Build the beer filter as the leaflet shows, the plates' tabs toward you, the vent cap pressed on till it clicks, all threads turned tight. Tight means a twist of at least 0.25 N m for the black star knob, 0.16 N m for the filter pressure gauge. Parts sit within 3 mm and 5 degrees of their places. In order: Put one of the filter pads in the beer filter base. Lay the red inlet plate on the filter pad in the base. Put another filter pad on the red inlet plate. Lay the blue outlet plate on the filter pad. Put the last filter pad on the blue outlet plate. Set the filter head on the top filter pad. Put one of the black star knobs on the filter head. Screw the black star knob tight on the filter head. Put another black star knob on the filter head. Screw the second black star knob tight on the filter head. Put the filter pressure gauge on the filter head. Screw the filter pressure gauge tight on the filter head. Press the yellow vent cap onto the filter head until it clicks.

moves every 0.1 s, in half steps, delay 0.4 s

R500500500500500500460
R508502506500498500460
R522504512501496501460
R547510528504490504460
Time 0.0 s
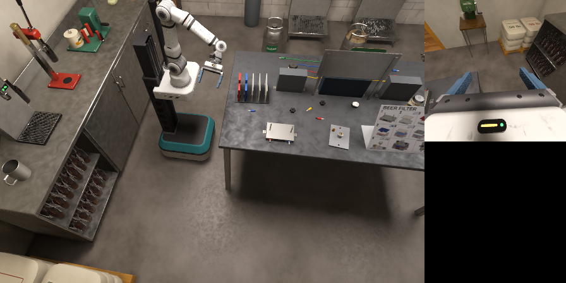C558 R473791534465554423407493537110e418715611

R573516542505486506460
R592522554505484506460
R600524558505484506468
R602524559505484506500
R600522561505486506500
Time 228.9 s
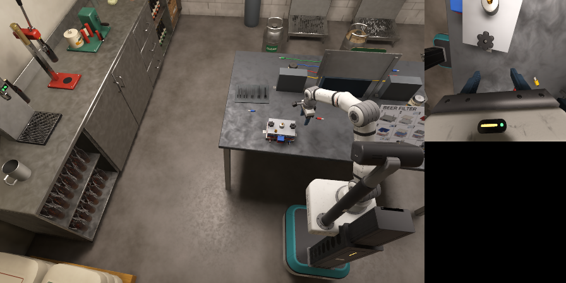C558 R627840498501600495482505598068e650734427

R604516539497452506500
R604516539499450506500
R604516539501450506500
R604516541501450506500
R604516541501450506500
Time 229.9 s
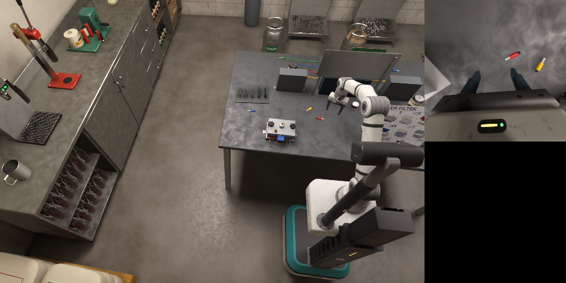C558 R680848518499599489414504550068e674747444

R604518541508446503500
R602516539508446501500
R596516540510448499500
R579512533508458499500
R562510522506468499500
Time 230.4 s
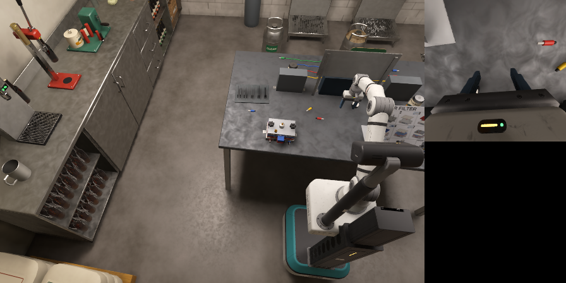C558 R706852528498600493400499507068e687759451

R539506515504478498500
R521502510504488498500
hold
R502498500
hold
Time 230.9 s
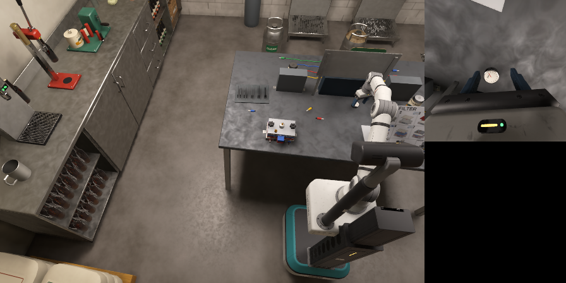C558 R726856536499600499405499470068e696770455

R500500500
hold
hold
hold
R497506508
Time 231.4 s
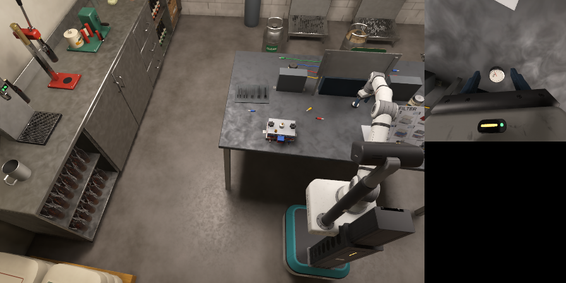C558 R728856537500600500406500467068e697770455

R492516519
R487530529502498500500
R487538529
R492538521
R497536508
R498530502
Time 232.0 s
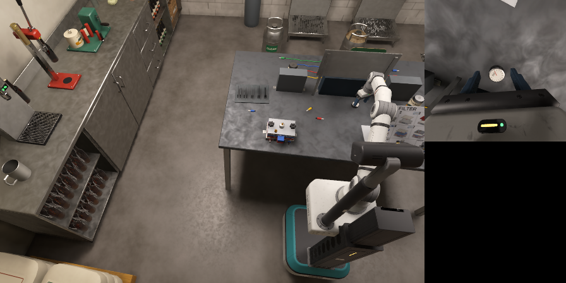C558 R727858540500600500406500467068e696774457

R500522498
R500514500
R500508500
R500502500
hold
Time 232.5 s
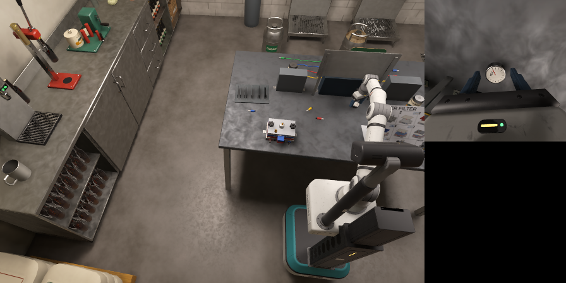C558 R725867543500600501406500466068e696780460

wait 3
R500498500500500500460
R500498500500500500460
R500500500500500500460
R500500498500500500460
R500500500500500500460
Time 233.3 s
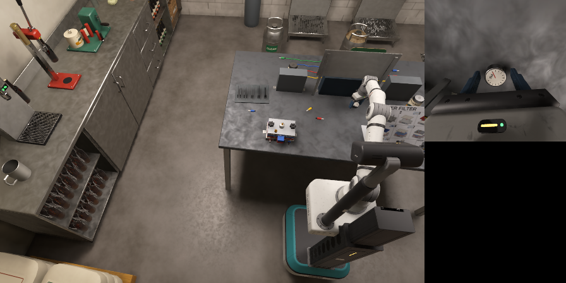C558 R725868543500600501406500466068e696781460

R500498500500500500460
R500500500500500500490
R500498500500500500490
R500498500500500500490
hold
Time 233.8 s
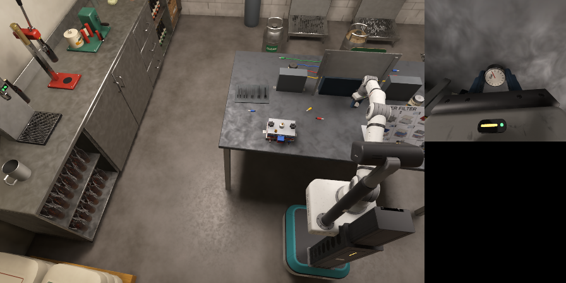C558 R725868543500600501406500466044e696781460

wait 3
R500488498
R500474498
R498442500
R494418497498496500500
R471414489496484502500
R444432477494468503500
R415456468492450503500
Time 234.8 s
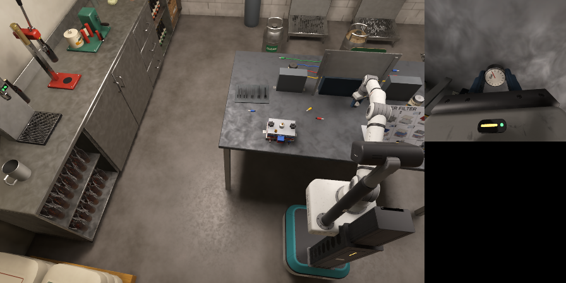C558 R725865543500600501406500466044e696779459

R398472459490438505500
R390480456491432507500
R388480456491430507500
R388480456492430505500
R388482456495430507500
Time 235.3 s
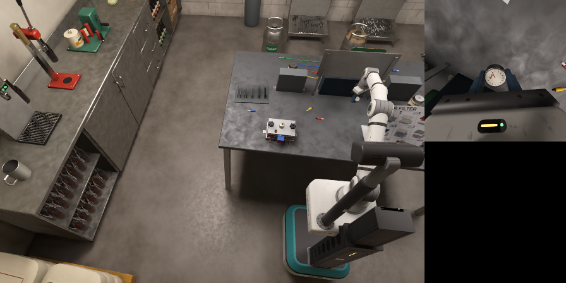C558 R713849539499600496418497443044e688764454

R390482458497430506500
R392480458497428506500
R390480458497428506500
R388480458497428506500
R390480458499428508500
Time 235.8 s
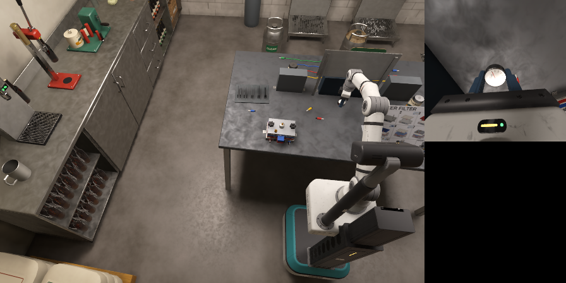C558 R685845528499599489465490407044e674751448

R390480460501426508500
R390480460501426508500
R390482460501426506500
R388482460501424506500
R390482460503424508500
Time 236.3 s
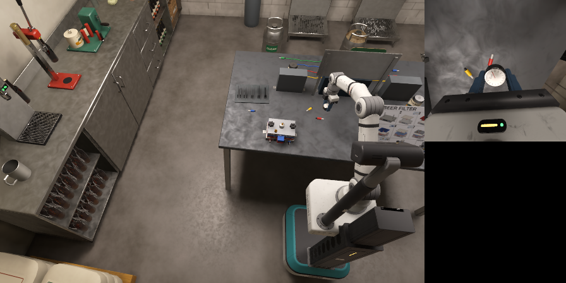C558 R657840517501599488528488405044e660742439

R390480460503424508500
R390480460503424508500
R388482460505424506500
R388482460505426508500
R392482462507426507500
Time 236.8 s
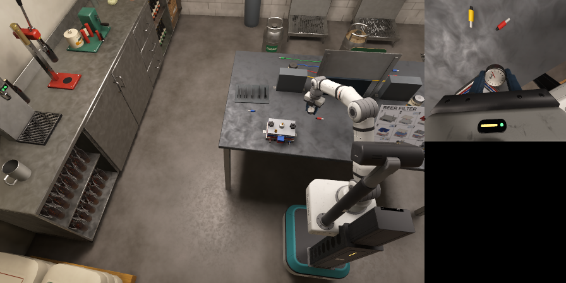C558 R629836507503600491581492442044e648737431

R398482465507430505500
R415486470505442506500
R434488478502456504500
R459492486502472504500
R477496492502484502500
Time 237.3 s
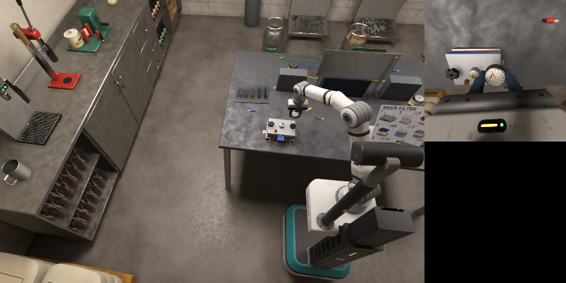C558 R602831497502600497600498504044e638735423

hold
R498498498
hold
hold
hold
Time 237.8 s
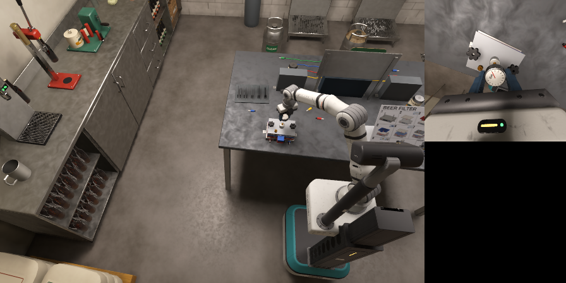C558 R589829493500600500594500533044e634734421

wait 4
R502510500
R502522500
R502542502
R500552502
R500548502
R500530500
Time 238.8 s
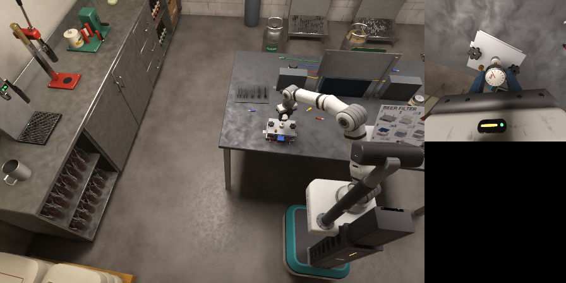C558 R589830493500600500594500533044e634735421

R502516500
R502510500
R500506500500500500500
hold
hold
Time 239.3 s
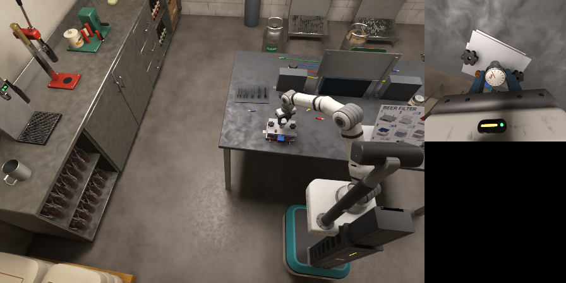C558 R589841493500600500594500533044e632738424

R500504500500544500504
R500502500500588500500
R500502500500614500500
R500502500500616500500
R500502500500616500500
R500502500500616500500
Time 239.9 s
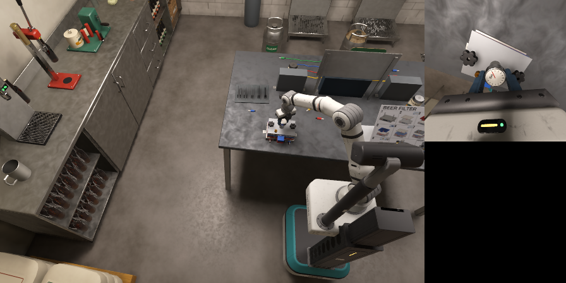C558 R589841493500600500599500515044e632738424

R500502500500616500500
R500502500500616500500
R500502500500616500500
R500502502500616500500
R500502502500618500500
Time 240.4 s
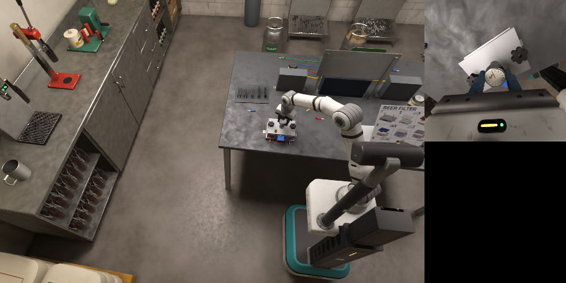C558 R589841493500600500567500426044e632738424

R500502502500618500500
R500502502500616500500
R500502502500616500500
R500502502500616500500
R500502502500616500500
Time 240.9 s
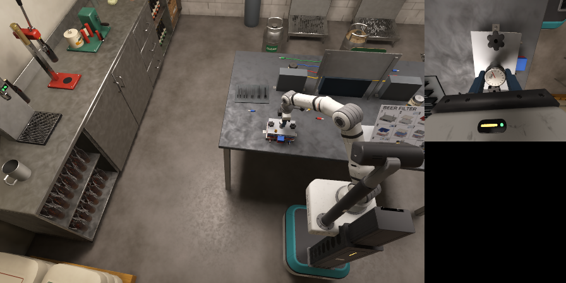C558 R589841493500600500474500404044e632738425

R500502502500616500500
R500502500500616500500
R500502500500616500500
R502502500500616500500
R502502500500616500500
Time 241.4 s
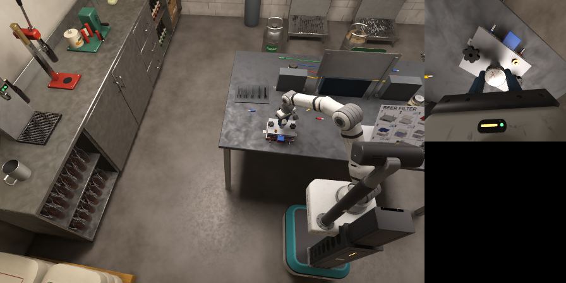C558 R589841493500600500405500469044e632738425

R502502500500618500500
R500502500500618500500
R500502500500616500500
R500502500500616500500
R500502500500616500500
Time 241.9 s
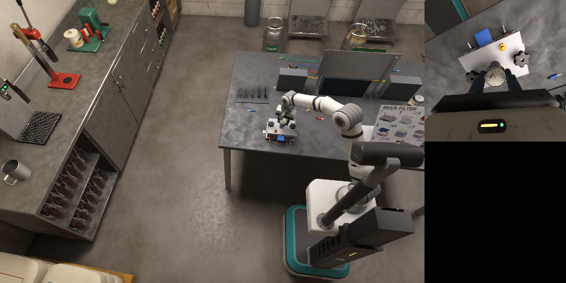C558 R589841493500600500423500563044e632738424

R500502500500616500500
R500502500500614500500
R500502500500598500500
R500502500500578500512
R500502500500548500500
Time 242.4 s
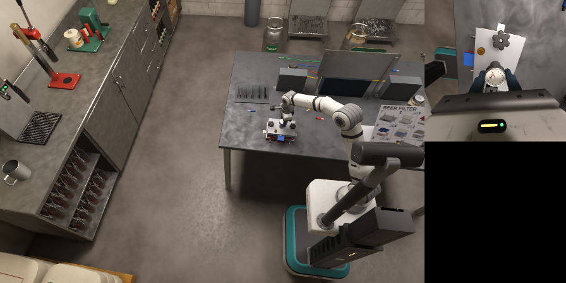C558 R589841493500600500511500599044e632738424

R500502500500524500500
hold
hold
hold
hold
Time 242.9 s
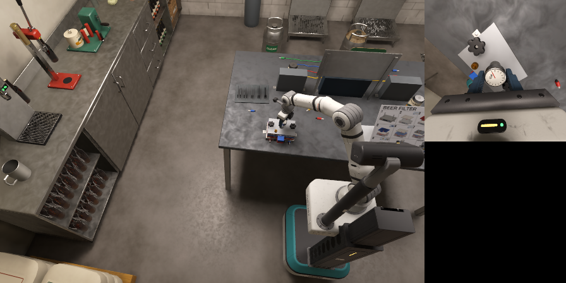C558 R589841493500600500570500571056e632738425

R500500500500456500500
R500500500500414500500
R500500500500390500500
R500500500500388500500
R500500500500388500500
R500500502500388500500
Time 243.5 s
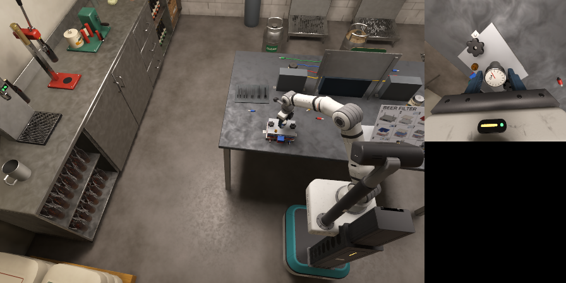C558 R589841493500600500557500582056e632738425

R500500500500388500500
R500498500500388500500
R500498500500388500500
R500500500500388500500
R500500500498388500500
